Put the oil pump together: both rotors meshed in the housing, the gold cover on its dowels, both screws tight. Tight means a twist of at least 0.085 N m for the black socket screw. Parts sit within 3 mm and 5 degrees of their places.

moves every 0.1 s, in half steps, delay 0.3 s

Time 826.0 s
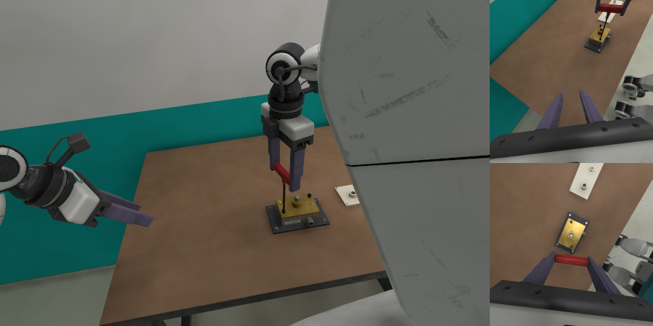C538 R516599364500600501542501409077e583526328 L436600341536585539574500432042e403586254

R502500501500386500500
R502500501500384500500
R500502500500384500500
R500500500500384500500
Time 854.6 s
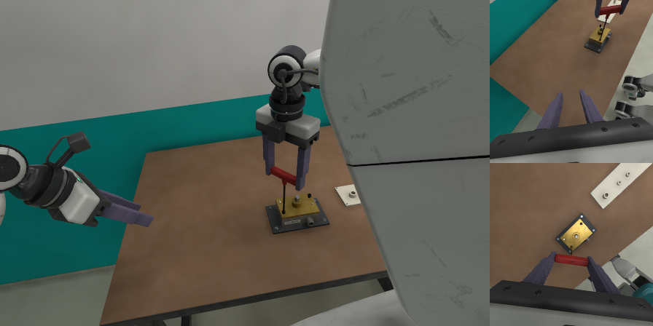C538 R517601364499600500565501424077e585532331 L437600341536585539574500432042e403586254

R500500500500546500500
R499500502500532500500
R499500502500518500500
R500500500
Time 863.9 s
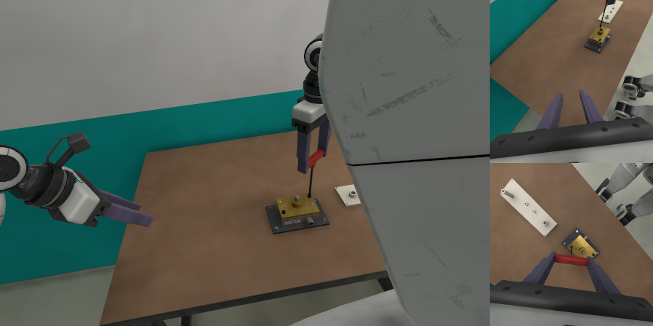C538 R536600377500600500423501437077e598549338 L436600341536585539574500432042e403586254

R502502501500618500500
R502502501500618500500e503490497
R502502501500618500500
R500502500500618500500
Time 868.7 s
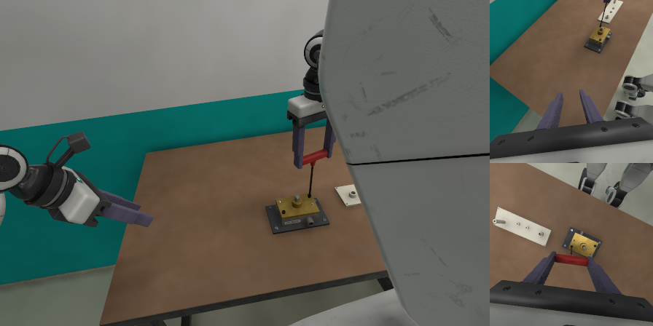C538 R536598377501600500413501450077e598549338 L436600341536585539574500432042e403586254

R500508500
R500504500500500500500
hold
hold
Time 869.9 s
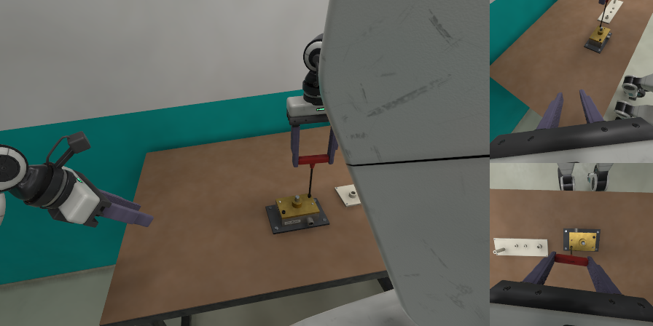C538 R536600377501600500400501509077e598548338 L436600341536585539574500432042e403586254

R501502502500618500500
R499502502500618500500
R500502500502618501500
R500502500502618501500
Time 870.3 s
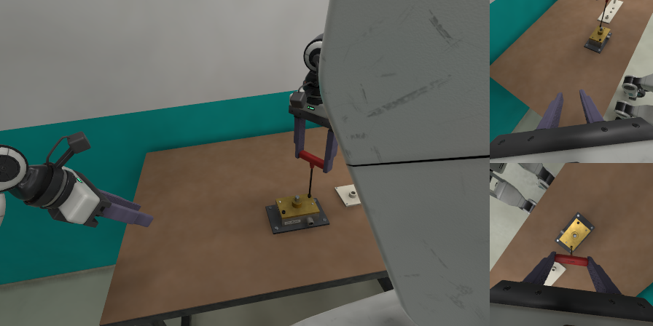C538 R536600377501600500445501583077e598546338 L436600341536585539574500432042e403586254

R500502500502618501500
R500502500500618500500
R500502500502618501500
R500502500502618501500e503484495
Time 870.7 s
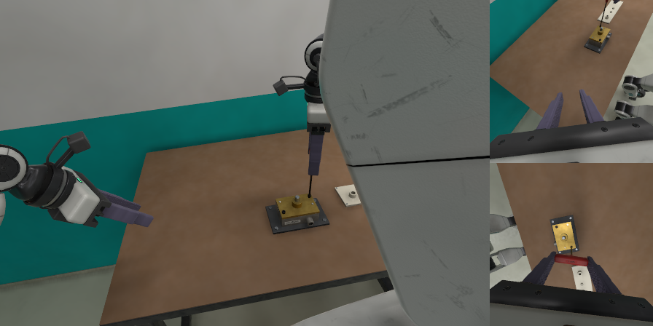C538 R537600377500600499530501595077e598545337 L437600341536585539574500432042e403586254

R499502502500618500500
R499502502500618500500
R500502500502616501500
R500502500502616499500
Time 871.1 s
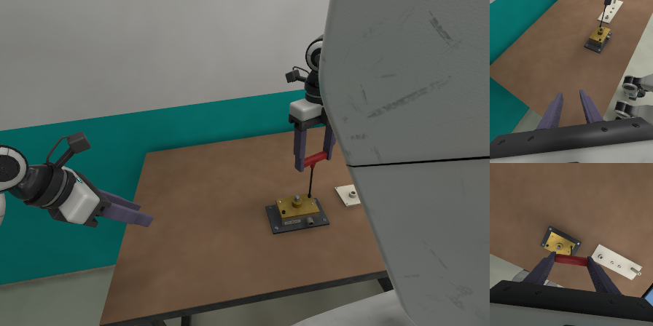C538 R537600377500600499589501546077e599543336 L437600341536585539574500432042e403586254

R499502502500618500500
R499502502500618500500
R500502500501618498500e496480493
R500500500501608498500
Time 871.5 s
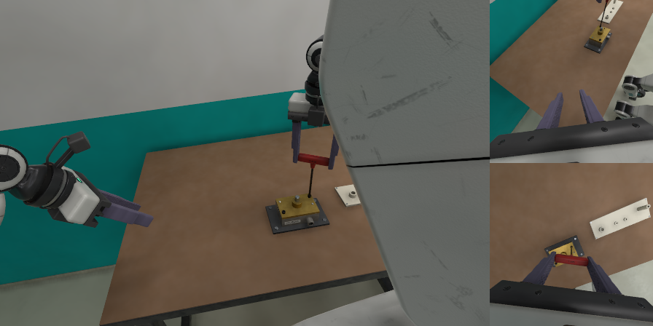C538 R536600376499600500587501451077e599540335 L436600341536585539574500432042e403586254

R500494500501562498500
R500486500501504498500
R500486500500444500500
R500494500500402500500
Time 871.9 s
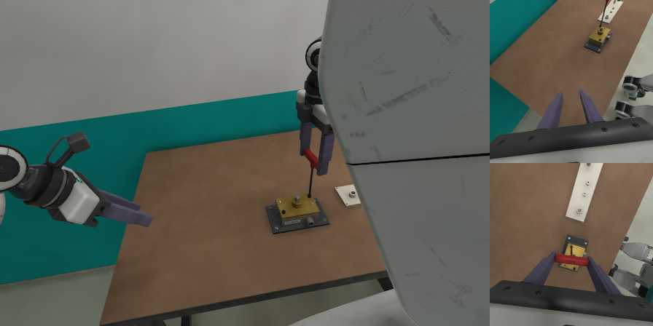C538 R536600377499600500529500404077e599537334 L436600341536585539574500432042e403586254

R502500501500388500500
R502500501500386500500
R500500500502384501500
R499500502500384500500
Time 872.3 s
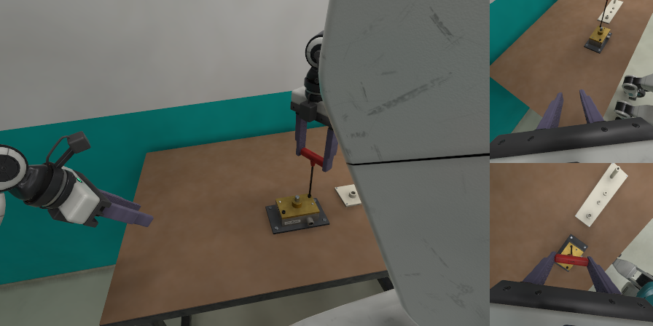C538 R536598377500600500566500425077e598537335 L436600341536585539574500432042e403586254

R501500502500384500500
R500500500500384500500
R500500500500384500500e499506502
R500500500500384500500
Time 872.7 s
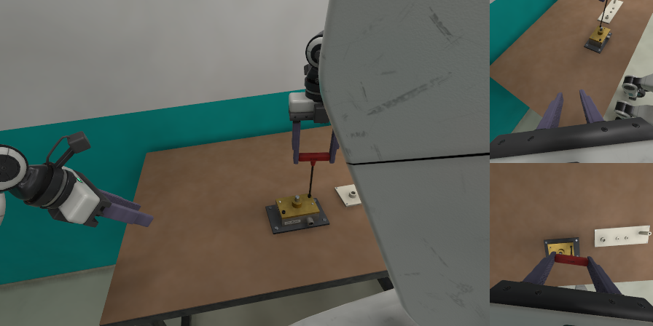C538 R536598377500600500600500503077e599541336 L436600341536585539574500432042e403586254

R499500502500384500500
R499500502500384500500
R498500499498384499500
R498500499500382500500
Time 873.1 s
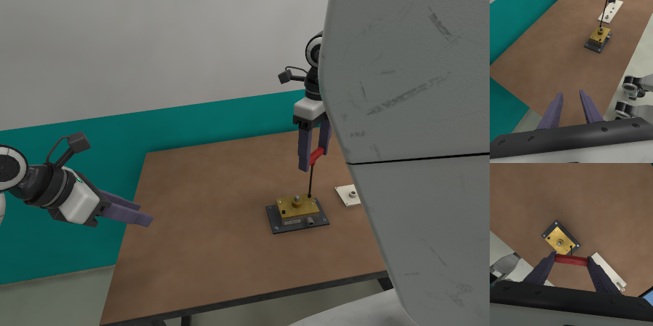C538 R537598377500600500561500579077e599543337 L436600341536585539574500432042e403586254

R500500500500382500500
R500500500500384500500
R500500500500384500500
R498500499500384500500e498500499
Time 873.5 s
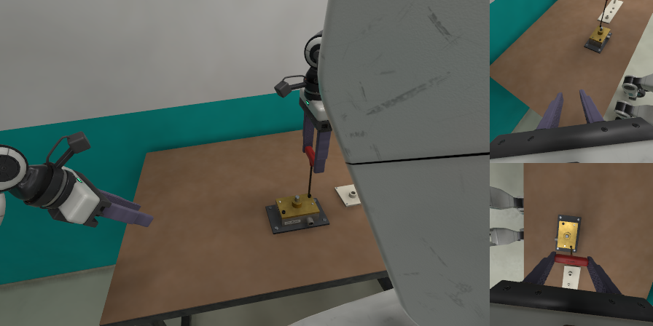C538 R536598377500600500478500597077e598545337 L436600341536585539574500432042e403586254

R500500500501384498500
R500498500501384498500
R499500498500384500500
R499500498500384500500
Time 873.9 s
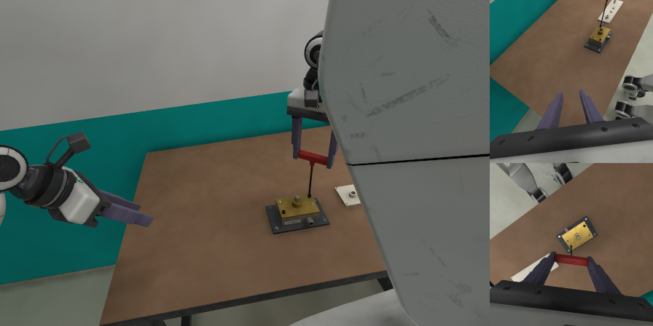C538 R536598377500600500411500545077e598547338 L436600341536585539574500432042e403586254

R500500500500384500500
R502500501500392500500
R502504501501432498500
R500506500501476498500
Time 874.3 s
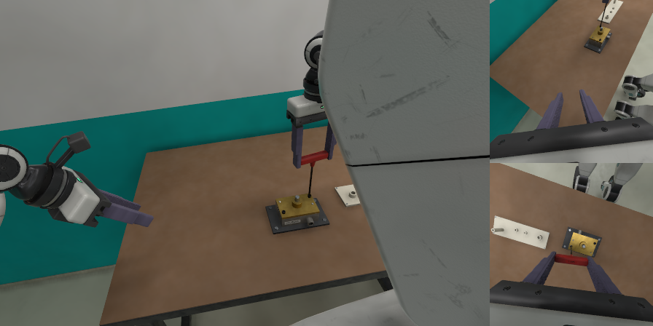C538 R536598377500600501408500460077e598548338 L436600341536585539574500432042e403586254

R498508499500496500500
R500508500
hold
R500502500500500500500
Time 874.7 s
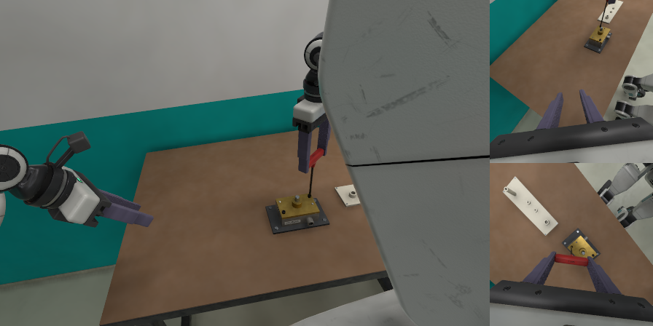C538 R536599377501600501432501426077e598549338 L436600341536585539574500432042e403586254

hold
hold
R500502500500550500500
R499502502500598500500
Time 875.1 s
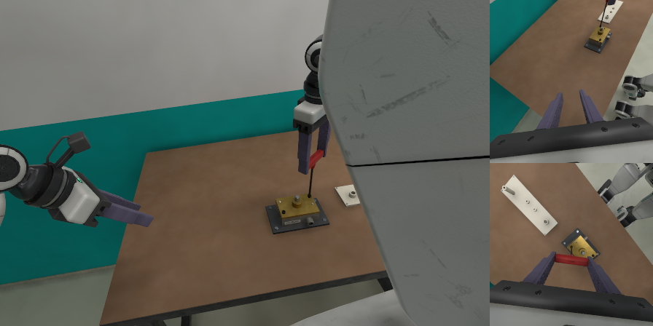C538 R536600377500600501432500426077e599550339 L436600341536585539574500432042e403586254

R499502502500616500500
R499502502500618500500e501488496
R500502500500618500500
R500502500500618500500
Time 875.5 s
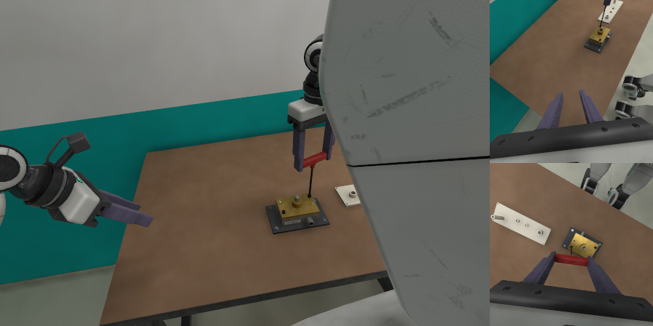C538 R536600377500600500411501455077e598550339 L437600341536585539574500432042e403586254

R500502500500618500500
R502502501502618501500
R502502501502618501500
R501500502500618500500
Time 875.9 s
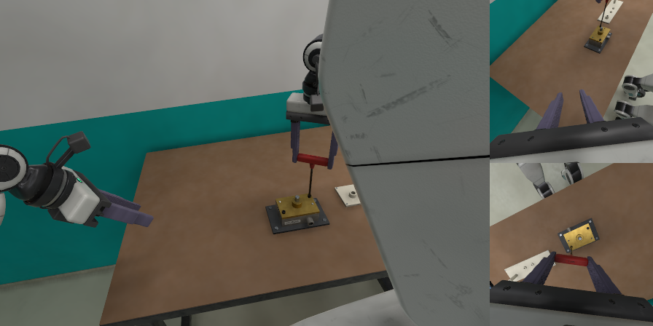C538 R536600377501600500414501551077e598548338 L436600341536585539574500432042e403586254

R499500502500618500500
R500502500502618501500e505486495
R500502500502618501500
R500502500502618501500
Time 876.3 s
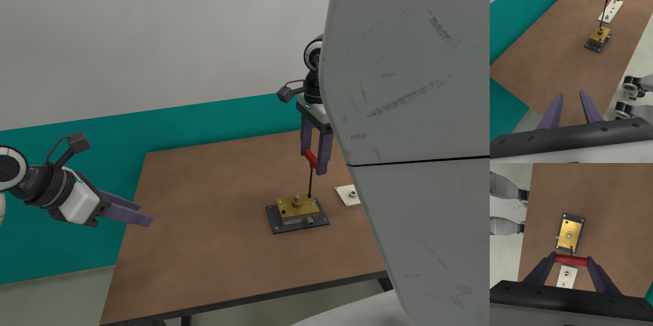C538 R536600377501600499486501599077e598547338 L436600341536585539574500432042e403586254

R500500500502618501500
R500500500502618501500
R499500502500618500500
R499500502500618500500
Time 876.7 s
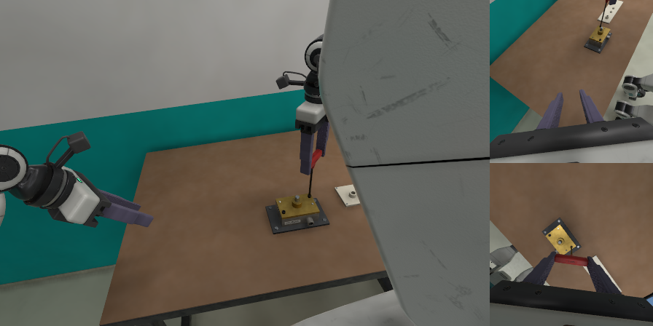C538 R537600377500600499569500573077e599544337 L436600341536585539574500432042e403586254

R500500500502618499500
R500502500502618499500e502482494
R499502502502618501500
R499502502500616500500
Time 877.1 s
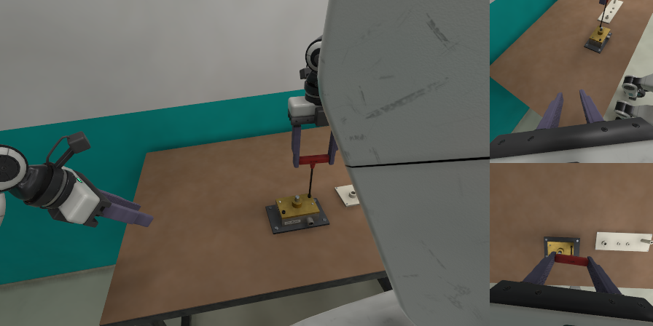C538 R536600377499600499600501503077e599542336 L436600341536585539574500432042e403586254

R499500502501616498500
R500500500501608498500
R500494500502562499500
R500486500502504501500
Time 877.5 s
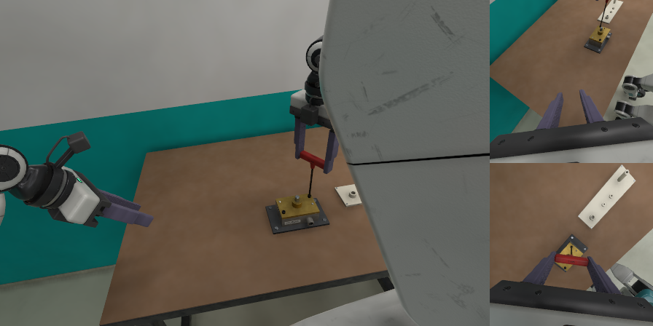C538 R536600377499600500557500418077e599539335 L437600341536585539574500432042e403586254

R502486501500444500500
R502494501500402500500
R500502500500388500500
R500500500500386500500e499508502
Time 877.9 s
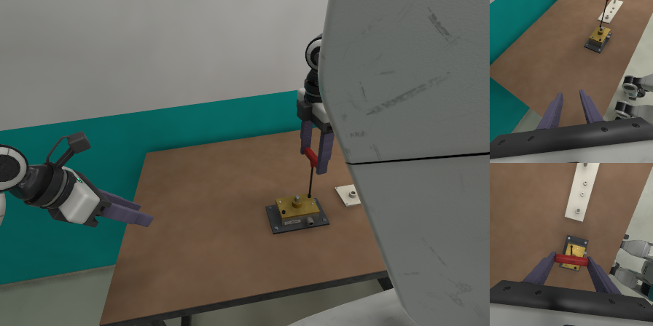C538 R536598377499600501531501405077e599537334 L436600341536585539574500432042e403586254

R500500500500384500500
R500498500500384500500
R502500501500384500500
R499500502500384500500
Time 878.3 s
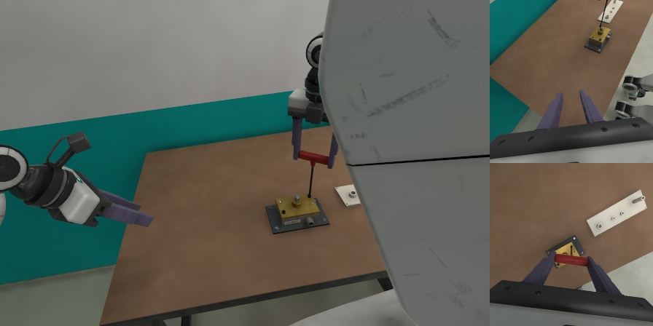C538 R537598377500600500592500460077e599540335 L436600341536585539574500432042e403586254

R499500502500384500500
R500500500500384500500
R500502500500384500500
R500500500500384500500
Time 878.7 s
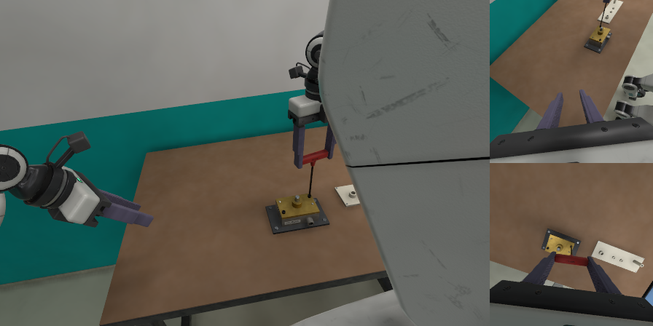C538 R537598377500600499589500545077e599542336 L436600341536585539574500432042e403586254

R499500502500384500500e498502501
R498500499500382500500
R498500499500382500500
R500500500500384500500
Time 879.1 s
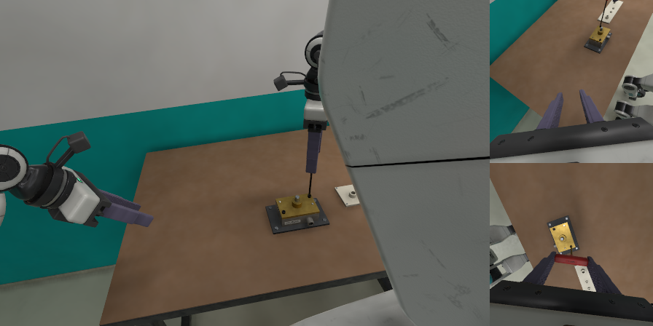C538 R537598377500600500533500595077e598545337 L436600341536585539574500432042e403586254

R500500500500384500500
R498500499498384499500
R500500500501384498500
R500500500500384500500
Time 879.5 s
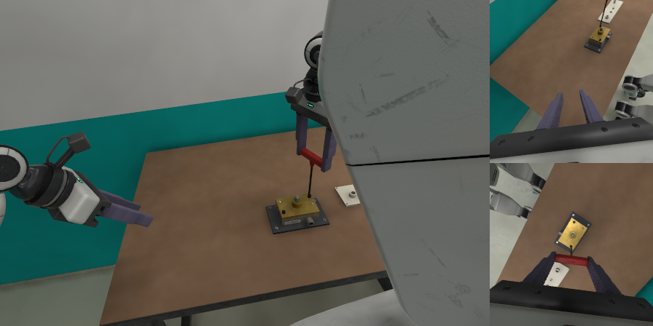C538 R536599377500600500447500585077e598546338 L436600341536585539574500432042e403586254

R501500498500384500500
R500500500500384500500
R500500500501384498500
R500500500500392500500
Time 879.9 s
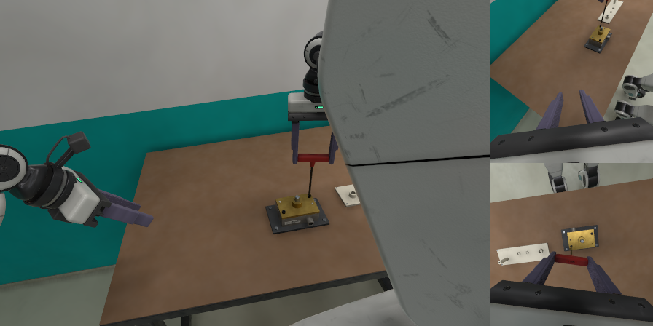C538 R536599377500600500401500514077e598548338 L436600341536585539574500432042e403586254

R498502499500432500500
R500506500500476500500e502496499
R500508500
R500506500
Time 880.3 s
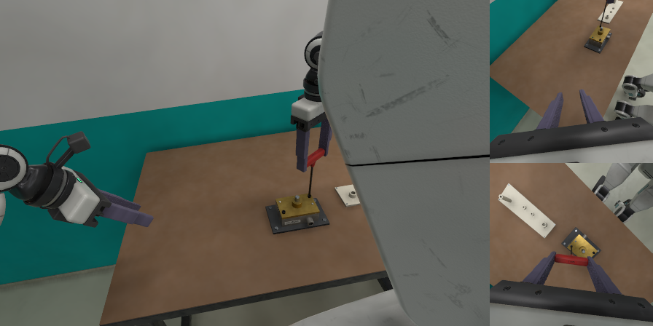C538 R536599377500600500425500434077e598550339 L436600341536585539574500432042e403586254

R500506500500500500500
hold
hold
R500502500500548500500
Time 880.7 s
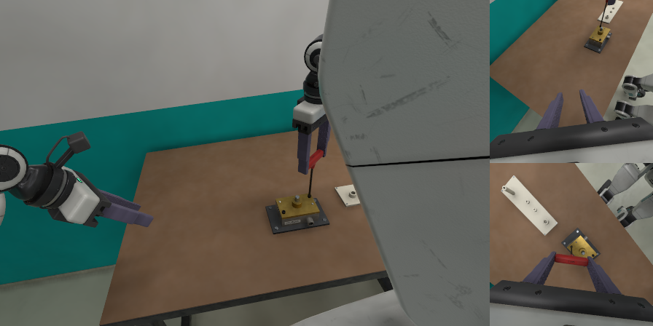C538 R536600377500600500432500426077e598550338 L436600341536585539574500432042e403586254

R500502500500598500500
R500502500500616500500
R499502502500618500500
R499502502500618500500
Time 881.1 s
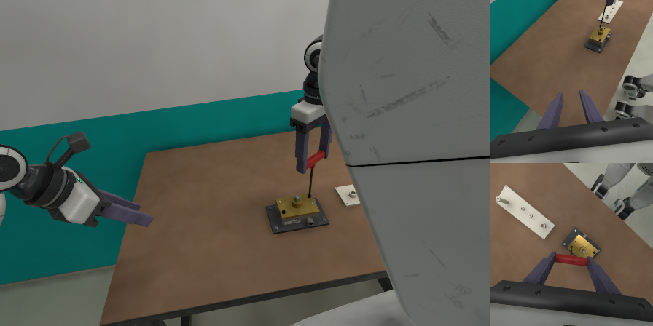C538 R536600377500600500423500437077e598550338 L436600341536585539574500432042e403586254

R499500502500618500500
R500500500502618501500
R500502500502618501500
R502502501501618502500e504488499
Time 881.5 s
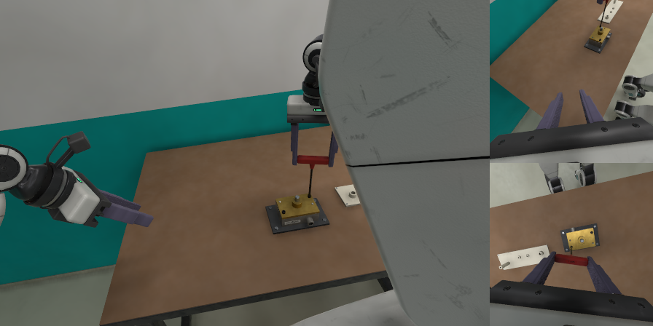C538 R536600377501600500405501531077e598549338 L436600341536585539574500432042e403586254

R501502502499618502500
R499502502500618500500
R500500500502618501500
R500500500502618501500
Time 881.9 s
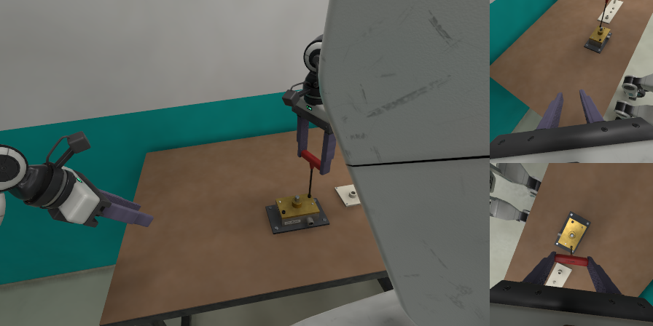C538 R537600377501600499464501593077e598547338 L437600341536585539574500432042e403586254

R500500500502618501500
R499502502500618500500
R500502500502618501500e503486497
R500502500502618501500
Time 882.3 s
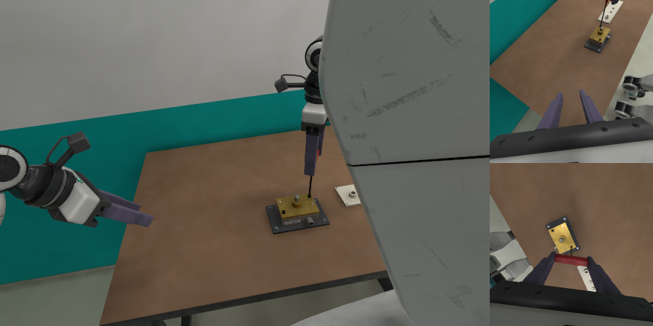C538 R537600377500600499551501586077e599546337 L437600341536585539574500432042e403586254

R500502500502618501500
R499502502500618500500
R499500502501618498500
R498500501501618498500
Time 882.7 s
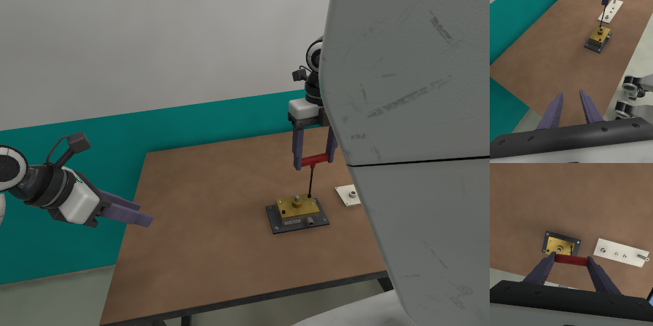C538 R537600377499600499599501515077e599543337 L436600341536585539574500432042e403586254

R500502500502618499500e498480493
R500502500502618501500
R499500502500608500500
R499494502500560500500
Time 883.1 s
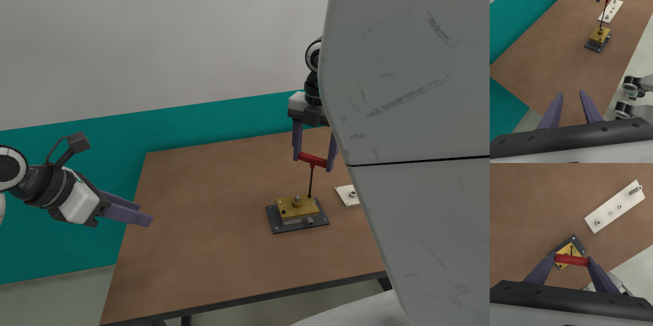C538 R536600377499600499581500441077e599541336 L436600341536585539574500432042e403586254

R500486500501502498500
R500486500502444501500
R500494500502404501500
R502500501500388500500
